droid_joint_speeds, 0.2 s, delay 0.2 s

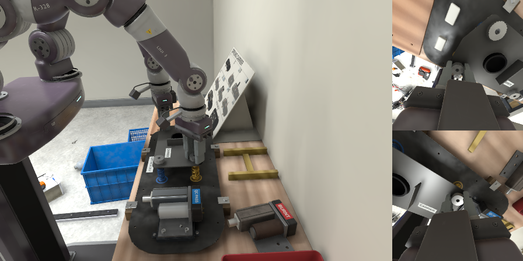R joints -14 40 28 75 0 38 -31, 501 -83 79, -1 -1 -100, 70 -71 0, 28. L joints -12 23 37 99 0 20 32, 400 116 79, 0 0 -100, 33 -94 0, 28. Torso joints 759. Base. Camera 512 -696 497, -1 88 -48, 100 -2 -5

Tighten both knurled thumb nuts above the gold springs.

[0.00, 0.00, 0.00, -0.01, -0.01, 0.01, 2.10, 0.83, 0.00, 0.00, 0.00, 0.00, 0.01, 0.00, -2.09, 0.83, 0.000, 0.000, 0.000, 0.00]
